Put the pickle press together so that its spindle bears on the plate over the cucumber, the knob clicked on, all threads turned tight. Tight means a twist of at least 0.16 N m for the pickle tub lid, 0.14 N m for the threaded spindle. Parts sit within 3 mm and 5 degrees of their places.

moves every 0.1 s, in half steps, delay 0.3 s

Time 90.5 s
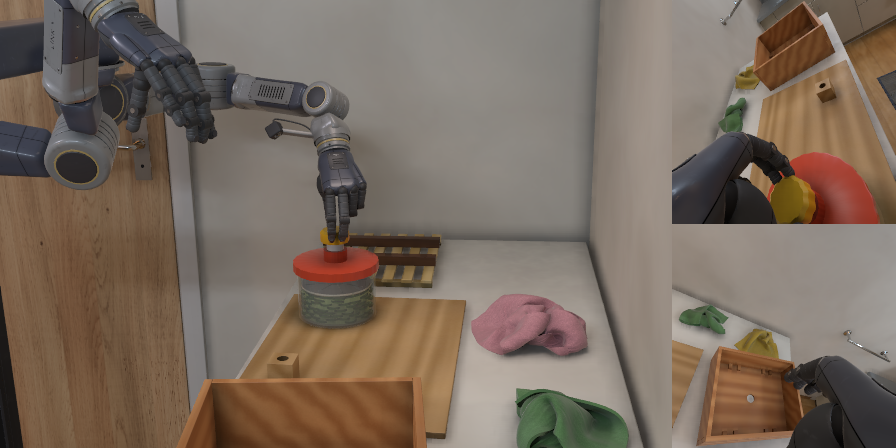C516 R445548525500600500585500447096t515488623i521606624m504606625r487607622l472604602e405562570 L492617640499600500478500598043t513485624i525427625m506426625r490457556l478459551e432562717

Re500502500 L471446502t501512500i499481499m500483499r500502506l500501503e486466511
L451432505t501509500i499487500m500488500r500501504l501502506e473456517
L436424508t501504500m500496500l500501503e462458522
L430426509i500501500r500500502e454464525
L437434509l500500502e458468520
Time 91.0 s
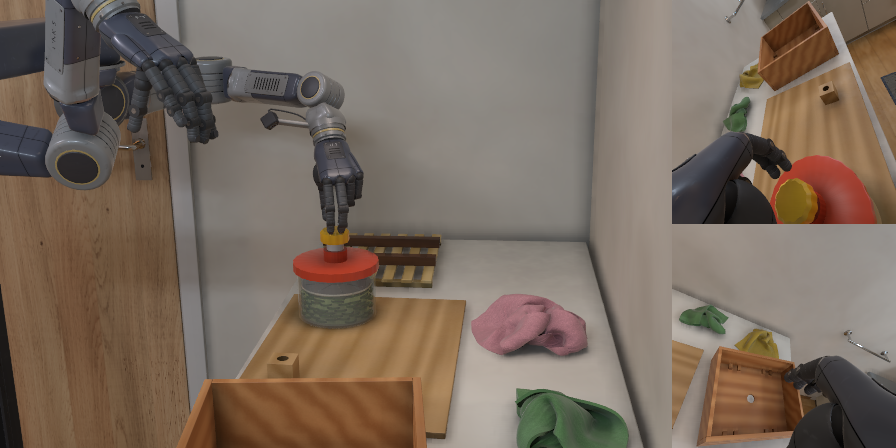C516 R446548526500600500585500447096t515488623i521606624m504606625r487607622l472604602e405563570 L490611641500600500476500597067t514495625i524413626m506412626r490458559l478459553e429558719

L445448507r500500502e465472513
L458462505r500500502
L472474504r500500502l501500501
L484486501r500500502l501500501
L493496500
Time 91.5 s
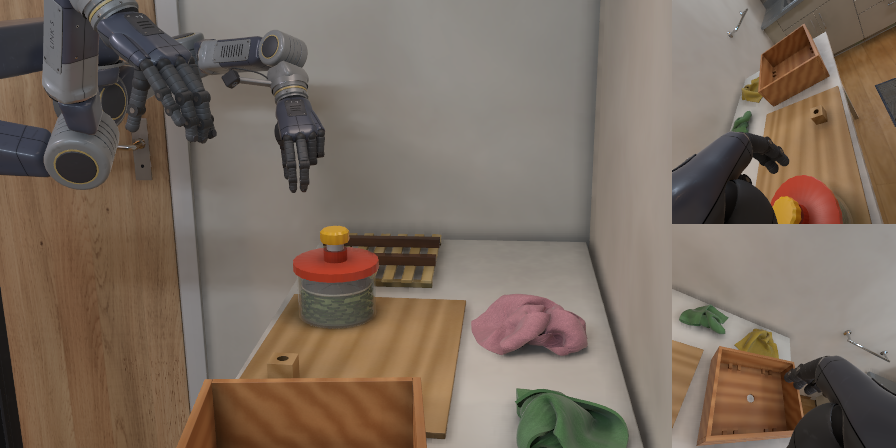C516 R445548526500600500585500447096t515488623i521606624m504606625r487607622l472604602e405563570 L474592643500600500476500597075t515499625i524409625m506408626r490459563l478460558e417547725

Lr500501501l500501501
Lr500501501
hold
hold
hold
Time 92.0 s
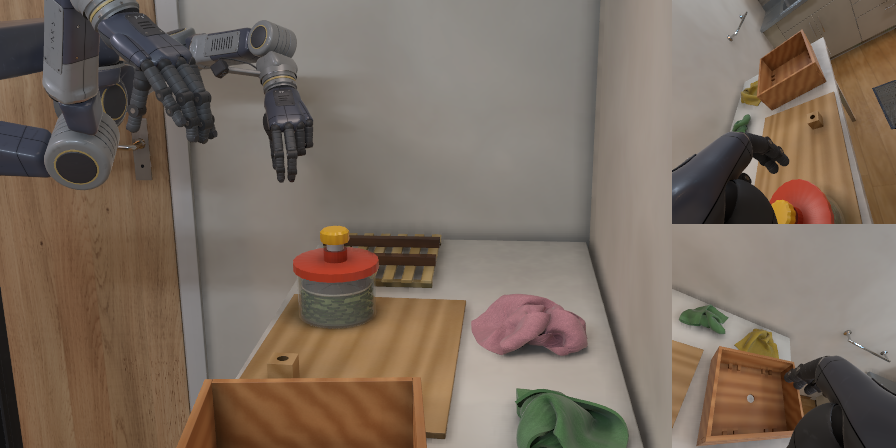C516 R446548525500600500585500447096t515488623i521606624m504606625r487607622l472604602e405563570 L470589644500600500476500597075t515499625i524409625m506408626r490459565l479461559e415546726

hold
hold
hold
hold
hold
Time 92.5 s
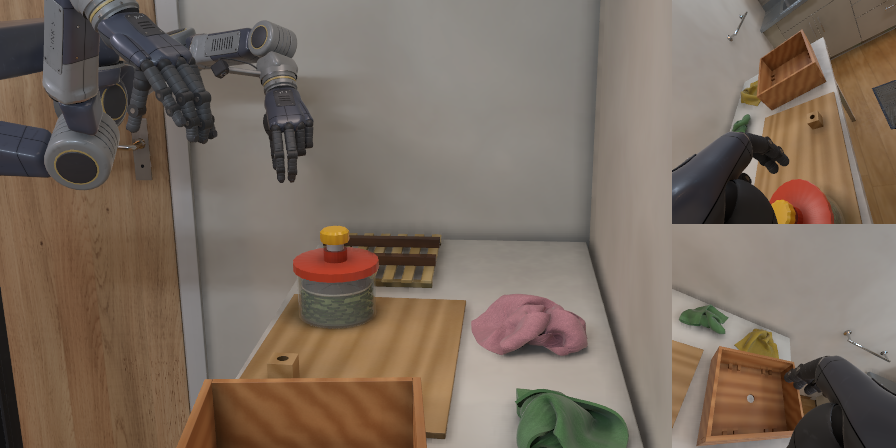C516 R446548525500600500585500447096t515488623i521606624m504606625r487607622l472604602e405563570 L470589644500600500476500597075t515499625i524409625m506408626r490460566l479461560e415546726

done
